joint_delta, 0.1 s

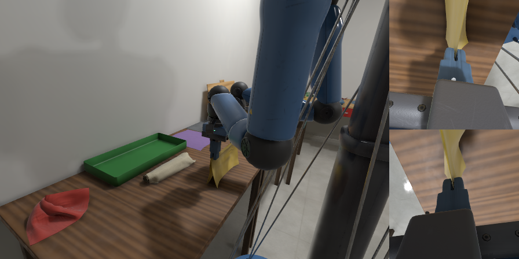R joints -5 -21 124 0 -104 -85, 300 -195 123, 0 0 -100, 100 0 0, 2. L joints -45 -6 112 0 -106 -45, 299 -6 122, 0 0 -100, -100 -1 0, 3. Torso joints 777. Base. Camera -2 626 456, 50 -80 -32, -84 -54 4

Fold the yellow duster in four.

R470496522500481530503 L506485533499480493503 B500500500
